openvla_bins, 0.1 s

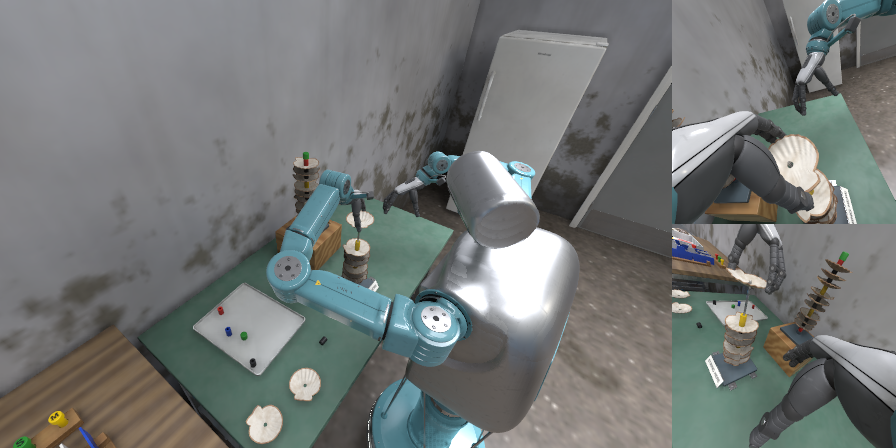R 247 -44 1153, -8 94 34, -99 -12 9, 96, tips 15 -13 123, 24 106 124, 7 106 125. L 78 -17 994, 26 79 56, -14 60 -79, 84, tips 15 1 124, 24 -99 125, 6 -97 125. Base. Camera 930, 4 -79 -61

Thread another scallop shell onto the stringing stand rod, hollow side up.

128 128 128 128 128 128 255 128 128 128 128 128 128 128 128 128 128 135 133 128 128 128 184 128 128 128 128 128 128 128 128 128 128 128 128
